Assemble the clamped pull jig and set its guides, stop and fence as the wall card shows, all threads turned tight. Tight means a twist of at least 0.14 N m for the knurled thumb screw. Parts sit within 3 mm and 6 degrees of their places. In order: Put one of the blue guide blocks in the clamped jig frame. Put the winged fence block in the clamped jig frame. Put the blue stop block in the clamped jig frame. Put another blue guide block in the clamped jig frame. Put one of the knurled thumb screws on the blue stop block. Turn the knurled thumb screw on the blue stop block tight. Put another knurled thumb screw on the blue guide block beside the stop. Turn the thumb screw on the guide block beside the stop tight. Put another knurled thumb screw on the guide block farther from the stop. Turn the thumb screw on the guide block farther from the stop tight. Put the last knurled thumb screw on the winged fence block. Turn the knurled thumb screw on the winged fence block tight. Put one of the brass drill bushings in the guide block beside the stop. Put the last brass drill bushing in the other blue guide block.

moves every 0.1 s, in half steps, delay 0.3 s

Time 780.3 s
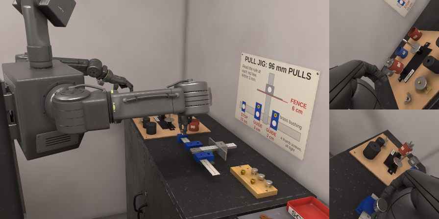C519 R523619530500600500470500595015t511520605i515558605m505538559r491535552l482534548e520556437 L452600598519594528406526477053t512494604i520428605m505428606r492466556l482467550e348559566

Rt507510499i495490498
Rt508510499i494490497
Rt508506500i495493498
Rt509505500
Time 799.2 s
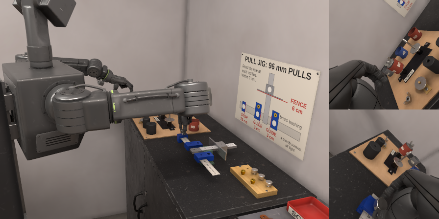C519 R522619530500600500470500595010t512524605i513556605m506538559r492534553l482534547e520556437 L452600598519594528406526477053t512494604i520428605m505428606r492466556l482467550e348559566

Rt486504500i513495500
Rt487507500i511494500
Rt495508500i505493500
Rt503510499i498491499
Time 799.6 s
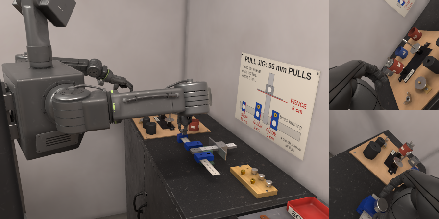C519 R522619530500600500470500595014t507521605i519559606m506538559r492534553l482534547e520556437 L452600598519594528406526477053t512494604i520428605m505428606r492466556l482467550e348559566

Rt508512499i494489498
Rt509507500
Rt508505500i495493498
Rt509505499
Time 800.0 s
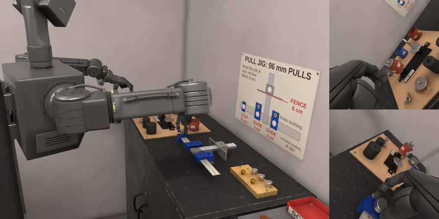C519 R522619530500600500470500595001t501530605i525550605m506538559r492534553l482534547e520556437 L452600598519594528406526477053t512494604i520428605m505428606r492466556l482467550e348559566

Rt509506498i495494497
Rt510506498i495494497
Rt510507497i494493496
Rt510508497i495492497
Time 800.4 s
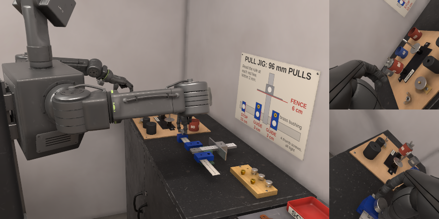C519 R522619530500600500470500595002t503529605i522550606m506538559r492534553l482534547e520556437 L451600598519594528406526477053t512494604i520428605m505428606r492466556l482467550e348559566

Rt509509497i495491497
Rt508510497
Rt504500500i498501500
Rt502497500i500503500
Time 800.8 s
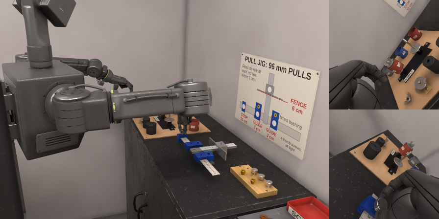C519 R522620530500600500470500595007t508526605i516554605m506538559r492534553l482534547e520556437 L452600598519594528406526477053t512494604i520428605m505428606r492466556l482467550e348559566

Rt501496500i499505500
Rt498497500i501504500
Rt492499500i506502500
Rt488503500i512497500
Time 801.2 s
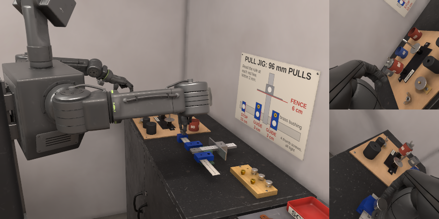C519 R522619530500600500470500595010t513523605i512556606m506538559r492534553l482534547e520556437 L452600598519594528406526477053t512494604i520428605m505428606r492466556l482467550e348559566

Rt487506500i513494500
Rt492507500i508493500
Rt500509499i501492499
Rt507511499i495490498
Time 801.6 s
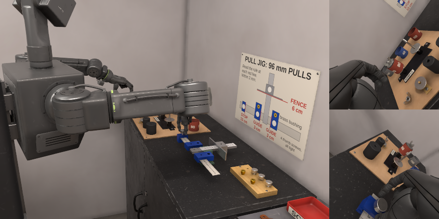C519 R522619530500600500470500595013t504522605i521558606m506538559r492534553l482534547e520556437 L452600598519594528406526477053t512494604i520428605m505428606r492466556l482467550e348559566

Rt509511498i494489497
Rt508505500i495493498
Rt508505500
Rt509505499i495494497
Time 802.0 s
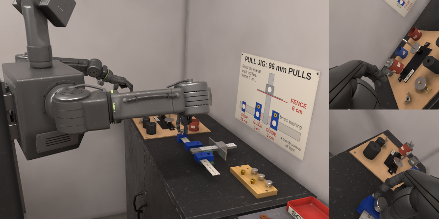C519 R522619530500600500470500595000t501531605i524550605m506538559r492534553l482534547e520556437 L452600598519594528406526477053t512494604i520428605m505428606r492466556l482467550e348559566

Rt510506498i495494497
Rt510506498i494493497
Rt510507497i494492497
Rt509509497
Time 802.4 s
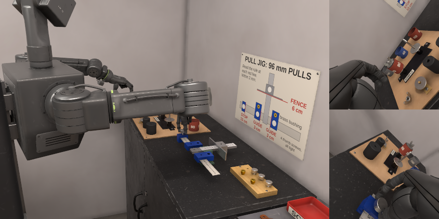C519 R522619530500600500470500595003t503529605i522551606m506538559r492534553l482534547e520556437 L451600598519594528406526477053t512494604i520428605m505428606r492466556l482467550e348559566

Rt508510497
Rt507511497i499491498
Rt503499499i498503500
Rt502496499i498505500
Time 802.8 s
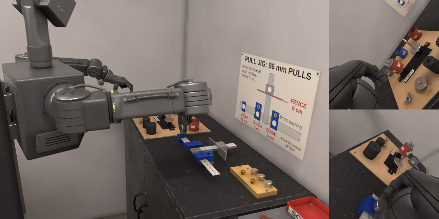C519 R522620530500600500470500595008t510525605i514553605m506538559r492534553l482534547e520556437 L452600598519594528406526477053t512494604i520428605m505428606r492466556l482467550e348559566

Rt501496500i499505500
Rt495497500i504503500
Rt489501500i510499500
Rt486505500i513495500
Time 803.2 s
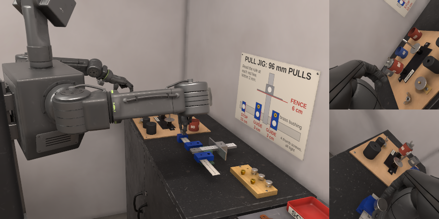C519 R522619530500600500470500595012t513522604i512557606m506538559r492534553l482534547e520556437 L452600598519594528406526477053t512494604i520428605m505428606r492466556l482467550e348559566

Rt489507500i510493500
Rt497508500i504492499
Rt504510499i497491498
Rt509511499i494489497
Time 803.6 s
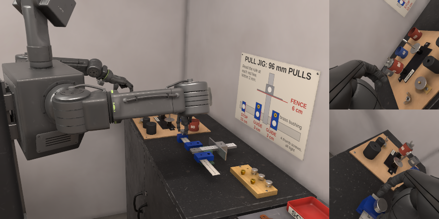C519 R522619530500600500470500595011t501523605i524556606m506538559r492534553l482534547e520556437 L452600598519594528406526477053t512494604i520428605m505428606r492466556l482467550e348559566

Rt509506500i495493498
hold
Rt509505499i496494498
Rt509506498i495494497
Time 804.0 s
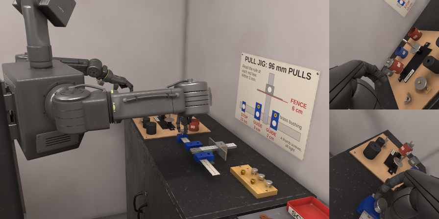C519 R522619530500600500470500595000t501531604i524549605m506538559r492534553l482534547e520556437 L452600598519594528406526477053t512494604i520428605m505428606r492466556l482467550e348559566

Rt510506498i494494497
Rt510507497i494493497
Rt510508497i495492497
R499500496t510510497
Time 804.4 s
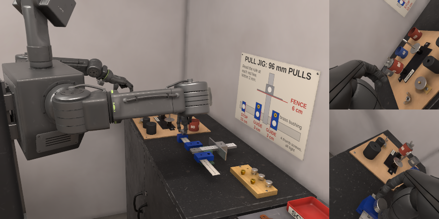C519 R522619530500600500470500595003t503528605i522551606m506538559r492534553l482534547e520556437 L452600598519594528406526477053t512494604i520428605m505428606r492466556l482467550e348559566

Ri498491498
Rt504500500i498502500
Rt503497500i499504500
Rt502495500i499505500
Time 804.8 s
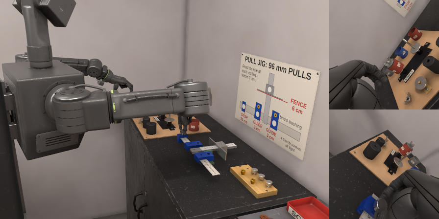C519 R522620530500600500470500595008t511525605i514554605m506538559r492534553l482534547e520556437 L452600598519594528406526477053t512494604i520428605m505428606r492466556l482467550e348559566

Rt498497500i502504500
Rt491499500i507501500
Rt486504500i512496500
Rt487507500i513493500
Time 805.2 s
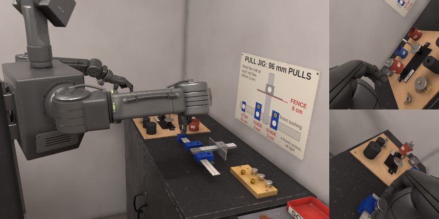C519 R522620530500600500470500595014t514521605i512558606m506538559r492534553l482534547e520556437 L452600598519594528406526477053t512494604i520428605m505428606r492466556l482467550e348559566

Rt494508500i507493500
Rt502509499i500491498
Rt507511499i494490498
Rt508510498i494490497
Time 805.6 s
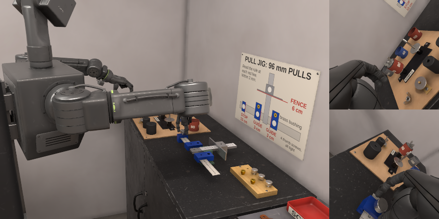C519 R522620530500600500470500595009t499525605i526554606m506538559r492534553l482534547e520556437 L452600598519594528406526477053t512494604i520428605m505428606r492466556l482467550e348559566

Rt508504500i496494499
Rt508503499i496495498
Rt508504499i495495498
Rt509505498i495495497
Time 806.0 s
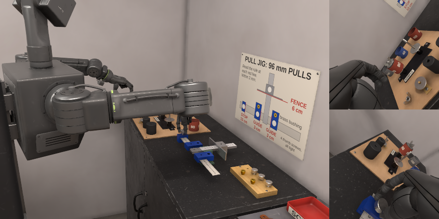C519 R522620530500600500470500595000t502532604i523548605m506538559r492534553l482534547e520556437 L452600598519594528406526477053t512494604i520428605m505428606r492466556l482467550e348559566

Rt509506498i495494497
Rt510507497i495493497
Rt509508497i495492497
Rt508510497
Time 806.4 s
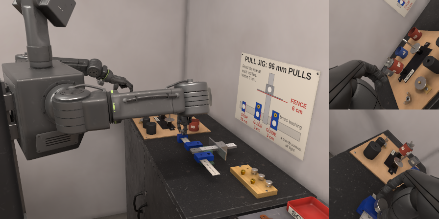C519 R522620530500600500470500595004t505528605i519552605m506538559r492534553l482534547e520556437 L451600598519594528406526477053t512494604i520428605m505428606r492466556l482467550e348559566

Ri499491498
Rt502498500i499503500
Rt502495500i499506500
Rt500495500i500505500
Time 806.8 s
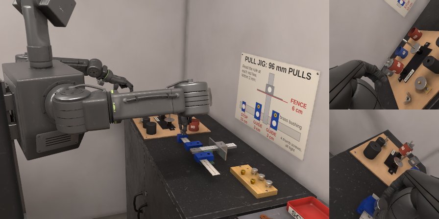C519 R522620530500600500470500595008t512525605i513554605m506538559r492534553l482534547e520556437 L452600598519594528406526477053t512494604i520428605m505428606r492466556l482467550e348559566

Rt494498500i505503500
Rt488502500i511498500
Rt486506500i513494500
Rt491508500i509493500
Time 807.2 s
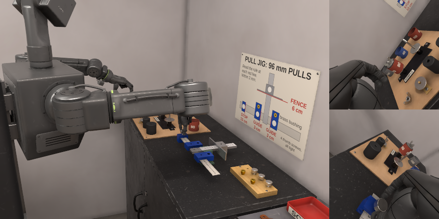C519 R522620530500600500470500595015t513521605i512559606m506538559r492534553l482534547e520556437 L452600598519594528406526477053t512494604i520428605m505428606r492466556l482467550e348559566

Rt498509499i502492499
Rt506511499i496490498
Rt509511499i494489497
Rt509505500i496493498
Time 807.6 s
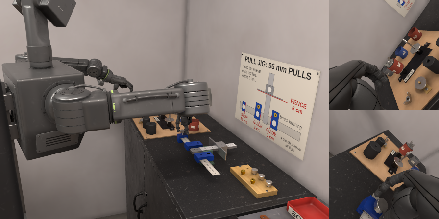C519 R522620530500600500470500595006t498526605i526553606m506538559r492534553l482534547e520556437 L452600598519594528406526477053t512494604i520428605m505428606r492466556l482467550e348559566

Ri496495498
Rt508504499i496495498
Rt509505498i495495497
Rt509506498i495494498
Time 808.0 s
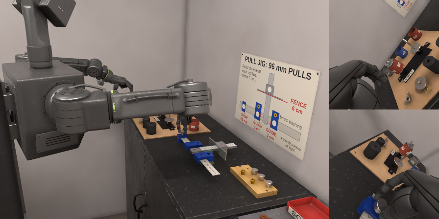C519 R522620530500600500470500595000t502531605i523548605m506538559r492534553l482534547e520556437 L452600598519594528406526477053t512494604i520428605m505428606r492466556l482467550e348559566

Rt510507497i495494497
Rt510508497i495493497
Rt509509497
Rt508510497
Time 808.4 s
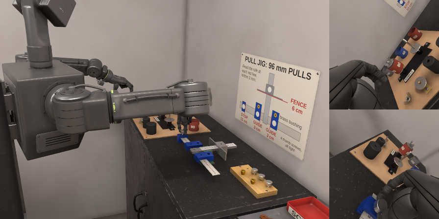C519 R522620530500600500470500595005t506527605i518552605m506538559r492534553l482534547e520556437 L452600598519594528406526477053t512494604i520428605m505428606r492466556l482467550e348559566

Rt504499500i499502501
Rt503496500i499505501
Rt501496499i499505500
Rt496497500i502503500
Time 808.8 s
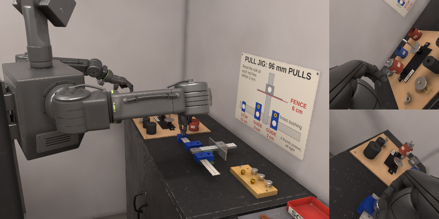C519 R522620530500600500470500595008t512525605i513554605m506538559r492534553l482534547e520556437 L452600598519594528406526477053t512494604i520428605m505428606r492466556l482467550e348559566

Rt490500500i509500500
Rt486505500i513496500
Rt488507500i512494500
Rt495508500i505493499
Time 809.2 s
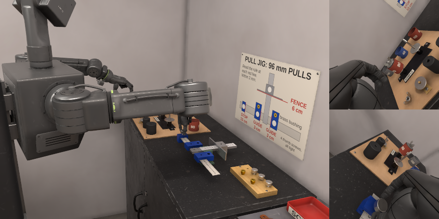C519 R522620530500600500470500595015t511520605i514559606m506538559r492534553l482534547e520556437 L451600598519594528406526477053t512494604i520428605m505428606r492466556l482467550e348559566

Rt503510499i498491498
Rt508511499i494489497
Rt510507499
Ri496495499
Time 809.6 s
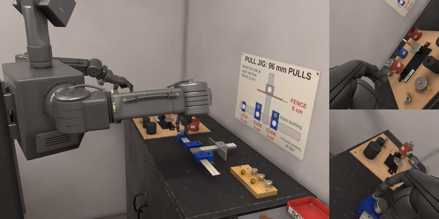C519 R522620530500600500470500595004t499527605i526552605m506538559r492534553l482534547e520556437 L452600598519594528406526477053t512494605i520428605m505428606r492466556l482467550e348559566

Ri496495498
Rt508504499i495495498
Rt509505498i495494497
Rt510506497i495494497
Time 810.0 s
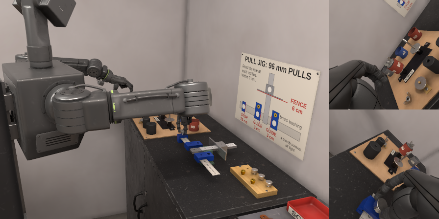C519 R522620530500600500470500595000t503531604i523549605m506538559r492534553l482534547e520556437 L452600598519594528406526477053t512494604i520428605m505428606r492466556l482467550e348559566

Rt510508497i495493497
Rt509509497i495492497
Rt508510498i497492498
Rt504500500i498502500
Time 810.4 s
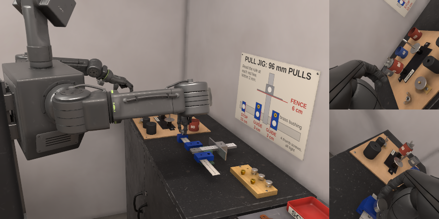C519 R522620530500600500470500595006t507526604i518552605m506538559r492534553l482534547e520556437 L452600598519594528406526477053t512494604i520428605m505428606r492466556l482467550e348559566

Rt503497500i499504500
Rt502496500i499505500
Rt499497500i501504500
Rt493499500i507501500
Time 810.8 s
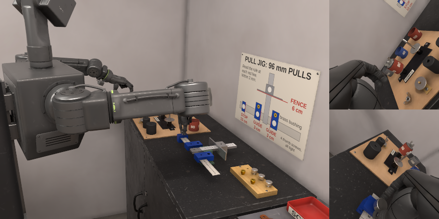C519 R522620530500600500470500595010t512524605i513555605m506538559r492534553l482534547e520556437 L452600598519594528406526477053t512494605i520428605m505428606r492466556l482467550e348559566

Rt488503500i512497500
Rt486506500i512494500
Rt491507500i507493500
Rt500509499i501492499
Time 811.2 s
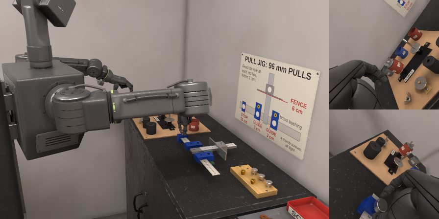C519 R522620530500600500470500595014t509521605i517559605m506538559r492534553l482534547e520556437 L451600598519594528406526477053t512494604i520428605m505428606r492466556l482467550e348559566

Rt507511499i496490498
Rt509511499i494490497
Rt508505500i496494499
Ri496495498
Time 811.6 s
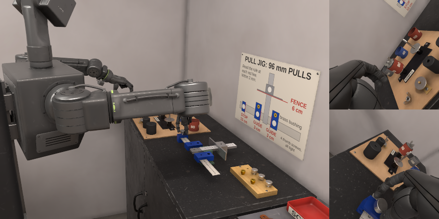C519 R522620530500600500470500595001t500530605i525550605m506538559r492534553l482534547e520556437 L452600598519594528406526477053t512494604i520428605m505428606r492466556l482467550e348559566

Rt509504499i496495498
Rt509505498i495495497
Rt510506497i495494497
Rt510507497i495493497
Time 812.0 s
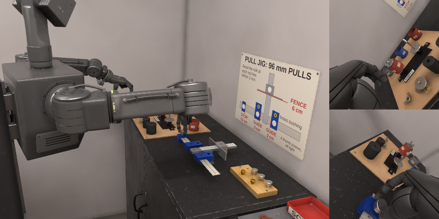C519 R522620530500600500470500595001t503530605i522550605m506538559r492534553l482534547e520556437 L452600598519594528406526477053t512494604i520428605m505428606r492466556l482467550e348559566

Ri495492497
Rt509510497
Ri498491498
Rt504499500i499503501
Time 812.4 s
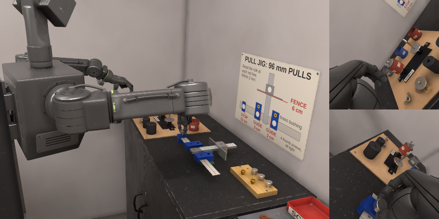C519 R522620530500600500470500595006t508526605i517553605m506538559r492534553l482534547e520556437 L452600598519594528406526477053t512494604i520428605m505428606r492466556l482467550e348559566

Rt502496499i499506500
R498500498t501496500
Rt495497500i504503500
Rt489501500i510499500
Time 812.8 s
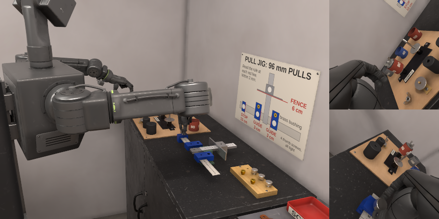C519 R522620530500600500470500595010t513524605i512555606m506538559r492534553l482534547e520556437 L452600598519594528406526477053t512494604i520428605m505428606r492466556l482467550e348559566

Rt486505500i513495500
Rt489508500i510493500
Rt497508500i504492500
Rt504510499i497491498
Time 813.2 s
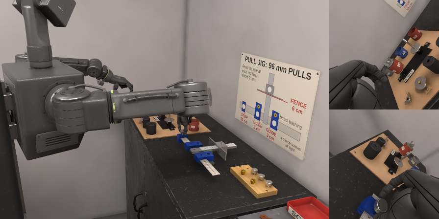C519 R522620530500600500470500595014t506521605i519558606m506538559r492534553l482534547e520556437 L451600598519594528406526477053t512494604i520428605m505428606r492466556l482467550e348559566

Rt509511499i494489497
Rt509506500i495493498
hold
Rt508504499i496495498
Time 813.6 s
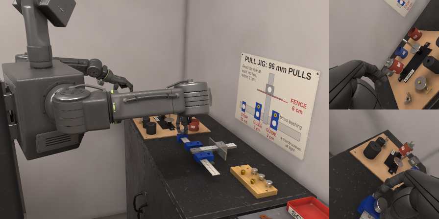C519 R522620530500600500470500595000t501531605i524549605m506538559r492534553l482534547e520556437 L452600598519594528406526477053t512494604i520428605m505428606r492466556l482467550e348559566

Rt509505498i496495497
Rt510505498i495494497
Rt510506497i495494497
Rt510508497i495493497
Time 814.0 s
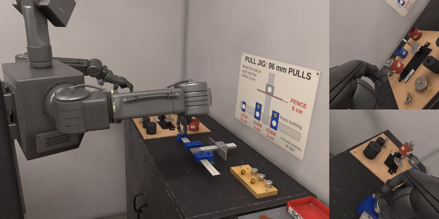C519 R522620530500600500470500595001t503530605i522550606m506538559r492534553l482534547e520556437 L452600598519594528406526477053t512494604i520428605m505428606r492466556l482467550e348559566

Rt509509497i496492497
Rt508510497
Rt504499500i498502500
Rt502497500i498505501
